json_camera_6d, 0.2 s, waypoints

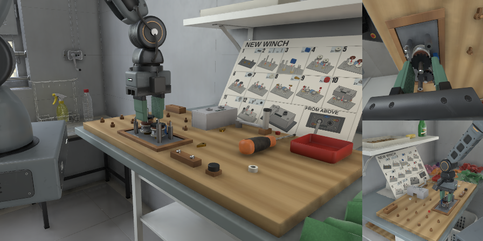R -77 -16 662, 0 97 24, 77 -15 62, 34. Camera 219, 0 -97 -24
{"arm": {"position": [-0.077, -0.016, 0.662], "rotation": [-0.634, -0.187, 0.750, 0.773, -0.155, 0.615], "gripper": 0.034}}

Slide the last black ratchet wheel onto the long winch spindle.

{"arm": {"position": [-0.077, -0.008, 0.664], "rotation": [-0.634, -0.187, 0.750, 0.773, -0.156, 0.615], "gripper": 0.050}}
